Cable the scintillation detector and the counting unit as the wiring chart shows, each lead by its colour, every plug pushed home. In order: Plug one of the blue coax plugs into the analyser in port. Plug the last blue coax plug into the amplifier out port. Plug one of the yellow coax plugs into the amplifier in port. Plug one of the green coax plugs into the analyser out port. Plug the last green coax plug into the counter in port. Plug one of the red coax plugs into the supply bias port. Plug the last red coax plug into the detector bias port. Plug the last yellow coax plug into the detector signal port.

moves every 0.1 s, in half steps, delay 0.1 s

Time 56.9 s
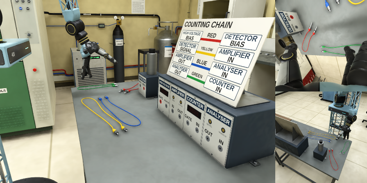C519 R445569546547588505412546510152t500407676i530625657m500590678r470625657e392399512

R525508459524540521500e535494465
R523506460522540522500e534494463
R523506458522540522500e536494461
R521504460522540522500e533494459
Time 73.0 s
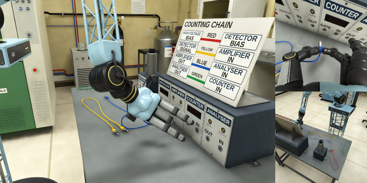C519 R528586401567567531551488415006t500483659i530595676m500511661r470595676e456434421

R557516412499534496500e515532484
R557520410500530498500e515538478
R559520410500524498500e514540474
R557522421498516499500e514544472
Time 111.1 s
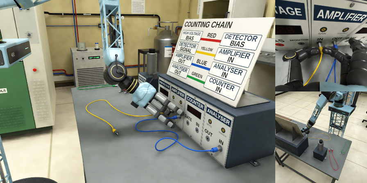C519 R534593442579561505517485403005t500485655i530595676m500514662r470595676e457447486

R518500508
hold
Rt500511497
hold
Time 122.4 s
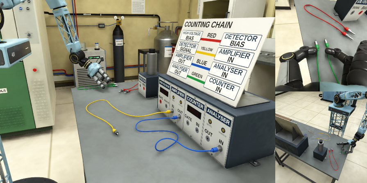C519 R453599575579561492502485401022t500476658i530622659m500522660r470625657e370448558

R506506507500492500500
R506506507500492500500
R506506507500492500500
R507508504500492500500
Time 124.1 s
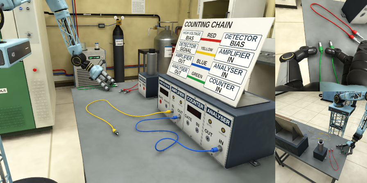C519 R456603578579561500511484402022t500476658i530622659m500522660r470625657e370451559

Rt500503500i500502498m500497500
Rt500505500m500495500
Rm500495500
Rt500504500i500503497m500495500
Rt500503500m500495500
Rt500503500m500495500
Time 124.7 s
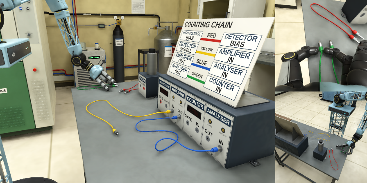C519 R456603578579561500511485402013t500481658i530621660m500516660r470625657e370451559

Rt500504500m500495500
Rt500504500m500495500
Rt500500499m500498499
Rt500502497i500502498m500493495r500496503
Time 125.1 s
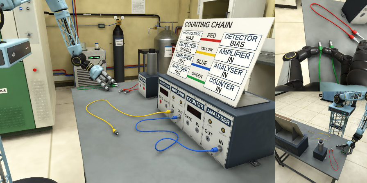C519 R456603578579561500511484402006t500483659i530621661m500512661r470625657e370451559

Rt500505496i500498502m500490493r500493506
Rt500507496i500494505m500489493r500492506
R500498500t500508496i500493506m500489494r500492506
R500492500i500492506r500492506
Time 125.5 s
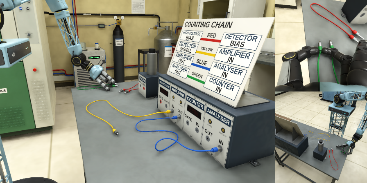C519 R456603578579561499511484402006t500482658i530618663m500511660r470619662e370451559

R500484500i500494504r500492505
R500474500i500495503r500492505
R500466498i500496503r500492505
R500462500i500495503r500492505
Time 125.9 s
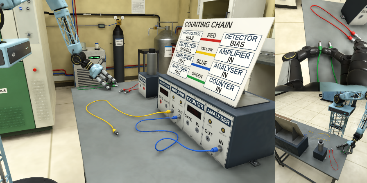C519 R456600578579561500512484402006t500482658i530609670m500511660r470609668e370449558

R500464500r500492504
R500474500t500508495i500499500r500492504
R500484500i500498501r500493504
Ri500497502
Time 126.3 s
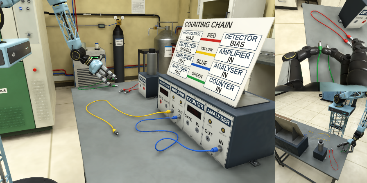C519 R456594578579561500512485402006t500482658i530604672m500511660r470599673e370442556

R500496500
hold
Ri500500499r500499500
R501500498
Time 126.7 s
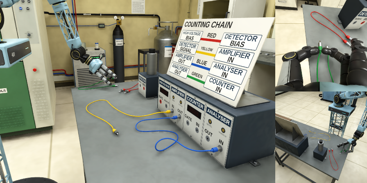C519 R456593578579561499511484402006t500482658i530601674m500511660r470595676e370441555

R507492484i500499500
R514482466i500495502
R524472443e510470483
R533472424i500495502e518468479
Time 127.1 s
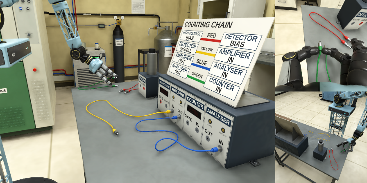C519 R458590573579561500511484402006t500482658i530598675m500511660r470594676e371438553

R540474408e531468476
R544478399e543472473
R545480395
R545482395
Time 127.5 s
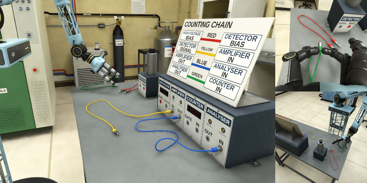C519 R464586557579561500512485402006t500482658i530595676m500511660r470594676e376433549

R545484395
R545486395
R545488395e569484461
R545490395e569488461
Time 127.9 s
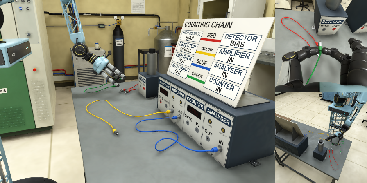C519 R474582533579561500512485402006t500482658i530595676m500511660r470594676e393428540

R545492395e572492458
R545492395e577492451
R547494394e578494449
R546494392e577498445
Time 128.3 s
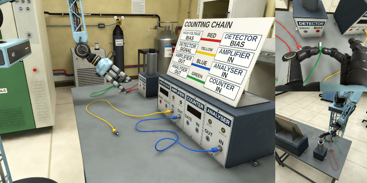C519 R482581514579561500512484402006t500482658i530595676m500511660r470594676e405427533

R546496392e577500443
R545498395e576502439
R545500395e575506435
R545500395e574508431
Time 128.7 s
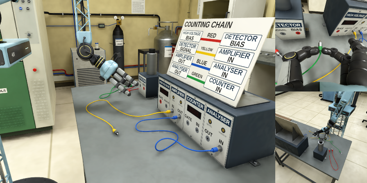C519 R493580490579561499511484402006t500482658i530595676m500511660r470594676e424427518

R547502394502498500500e574512429
R547502394501498498500e571516428
R547504394e568518424
R547504394500498498500e564518421
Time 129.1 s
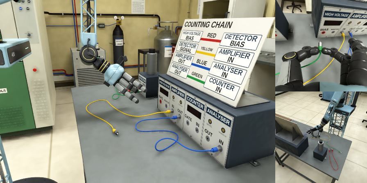C519 R501580471580561500512485402006t500482658i530595676m500511660r470594676e435429507

R547506394501496498500e561520420
R545508395e557524421
R545508395e552526418
R547508396500498498500e549524419
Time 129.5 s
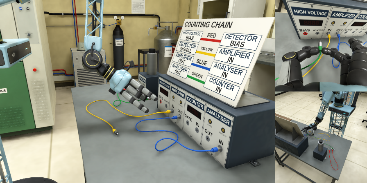C519 R510582449580560502514485402006t500482658i530595676m500511660r470594676e448433491

R547510396500496498500e545528420
R547512396501496498500e543530420
R549514396e540534417
R549516396501498498500e536534419
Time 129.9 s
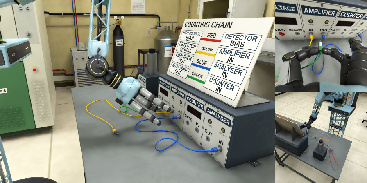C519 R521584426581558504516485402006t500482658i530595676m500511660r470594676e459441470

R550516400e531536425
R550518400500498498500e530538425
R553518401500498498500e527540424
R553522403500498498500e524544427
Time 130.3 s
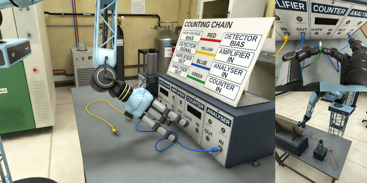C519 R530587407582557505517485403006t500482658i530595676m500511660r470594676e464446458

R554522415e520544436
R551520430e516542445
R544514453500500500500e512534464
R536510471t500509495m500490495
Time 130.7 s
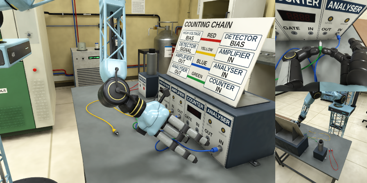C519 R541592390582557507518485403006t500482658i530595676m500511660r470594676e468455445

R524506490
R514502499
hold
R502498501
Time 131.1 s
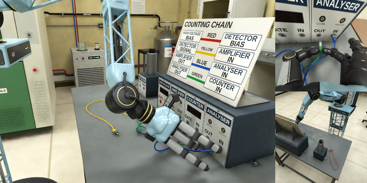C519 R547593386582557507518485403006t500483658i530595676m500512661r470594676e469458442

hold
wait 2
R502498501
R507498504499500502500
R510498508499500504500
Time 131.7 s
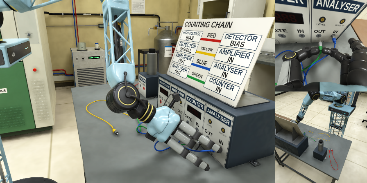C519 R547593386582557506518485403006t500483658i530595676m500512661r470594676e469458442

R510496508499500506500
R510496506497500507500
R510496506497500507500
R510500506
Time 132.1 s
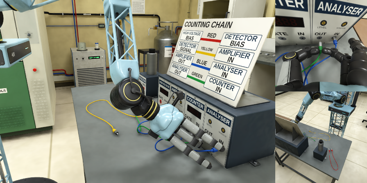C519 R549593387580560506518485403006t500483658i530595676m500512661r470594676e468456443

R510500506
R507500504
R507498503
R505500503
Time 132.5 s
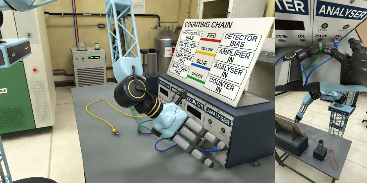C519 R551593388579561505519485403006t500483658i530595676m500512661r470594676e468456444

R504500501
R505500503
hold
hold
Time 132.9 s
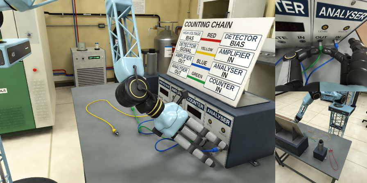C519 R552593388579561505519485403006t500483658i530595676m500512661r470594676e468456444

R502500501
hold
Rt500508495m500488494
hold
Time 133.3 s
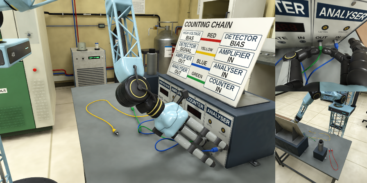C519 R552593388579561505519485403006t500483658i530595676m500512661r470594676e468456444

Rt500509494i500501500m500486492r500501500
R504500499t500513492i500502499m500480488r500502499
R505500497t500514491i500501500m500478486r500501500e501504504
R508500498t500515490i500499500m500477485
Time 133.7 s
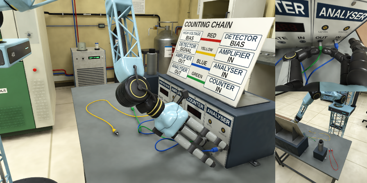C519 R552593388579561505519485403006t500483658i530596676m500512661r470595676e468456444

R511500502t500515491r500499500
R511500504
R513500503
R515500505
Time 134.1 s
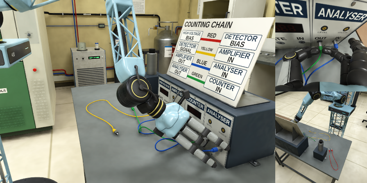C519 R553593388579561506519485403006t500484657i530595676m500513661r470595676e468456445

R518500506
R518500508
R518500508
R516500507
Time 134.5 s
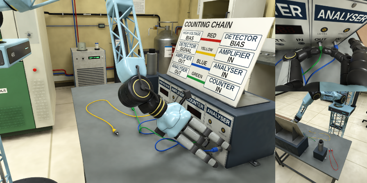C519 R554593388579561505519485403006t500484657i530595676m500513662r470595676e468457445

Rt500513493m500475484
R516500507
hold
Rt500511494m500479487
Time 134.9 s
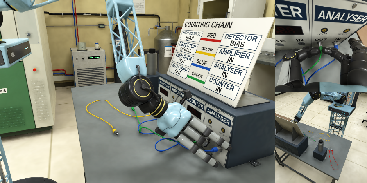C519 R554593388579562505519485403006t500484657i530595676m500513662r470595676e468457445

R509500504t500504498m500491496
R502500501t500499500m500499500
R500502500m500501500
R498500500t500499500
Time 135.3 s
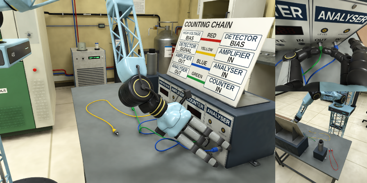C519 R554593388579561506519485403006t500483657i530595676m500513662r470595676e468456444

R498498499t500498500m500502500
R493494497t500497500i500502499m500504500r500502499
R481486498t500495500i500510495m500507499r500510495e496486507
R467476500t500496501i500516491m500505499r500519490e492476508
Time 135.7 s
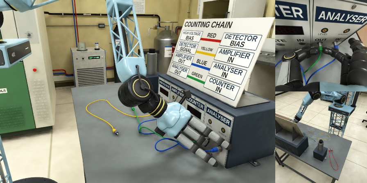C519 R554592388579561506519485403010t500482657i530595676m500515662r470595676e468456444

R445472511500496500500t500498501i500517490m500502499r500518490e488466509
R427472519500488500500i500514491r500515490e484460504
R415478532500478502500i500511492r500511491e486464501
R413482541500470502500i500509493r500508493e488470491
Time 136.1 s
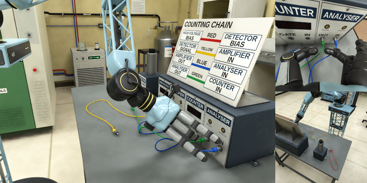C519 R541587391579561509523484404018t500478658i530616664m500520660r470617663e465448446

R418488546502464500500i500507494r500505495e493482487
R423490547502460500500i500505496r500503498e496490484
R428494550502460501500r500502499e497494488
R433496555502460501500e498496492
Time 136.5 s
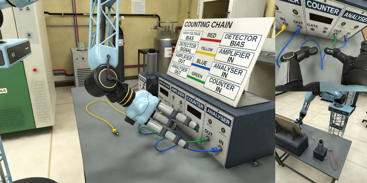C519 R525584401574561527546484413018t500478658i530624657m500520660r470625657e464445445

R434500561502460501500e500498500
R437500562502460501500e502504501
R441502565502460501500
R444504569500458502500
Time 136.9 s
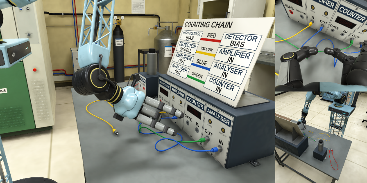C519 R511584414564562546567484428018t500478658i530625657m500520660r470625657e464444446

R447508572500458502500
R452508575502460501500e504512526
R456510576502460501500e505518532
R461514579500460502500
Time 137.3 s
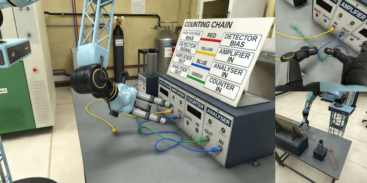C519 R501585429549562561584484449018t500478658i530625657m500520660r470625657e464446451

R468516582500460500500
R473518585500460500500
R478522589500462502500e501522549
R483526594500466502500e500524560
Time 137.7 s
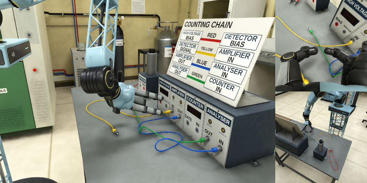C519 R494588446530562572595484474018t500478658i530625657m500520660r470625657e464449460

R493532590500474502500e501526555
R498534579500482500500e500524545
R503532557e502522533
R503528538
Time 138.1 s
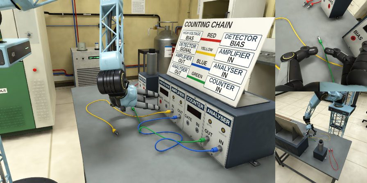C519 R493594462518562576598485489018t500478658i530625657m500520660r470625657e464452468

R503518522
R502510510500500500500
hold
hold
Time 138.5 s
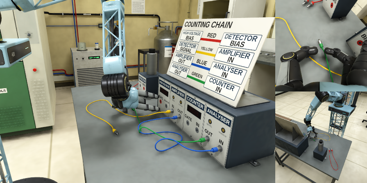C519 R493598468517562576598485490018t500478658i530625657m500520660r470625657e465456472

hold
hold
Rt500498500m500502500
R501502504t500495500m500505500
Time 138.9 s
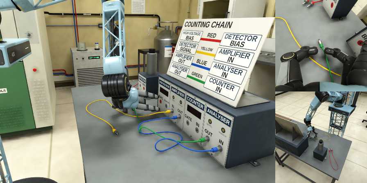C519 R493598468517562576598485490018t500478658i530625657m500520660r470625657e465456472

R500504508500498500500
R500506510500496500500
R500506508500494500500
R500506508500494500500
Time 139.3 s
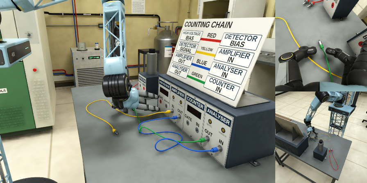C519 R494599469516562577599485492027t500474658i530625657m500524660r470625657e465456472

R500506508500494500500
R500506508500494500500
R502508508500494500500
R502508508
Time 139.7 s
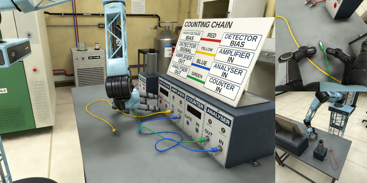C519 R493600471512562577599485497027t500474658i530625657m500524661r470625657e465458473

R501508506500496500500
R501508504
R503510503
R503510503
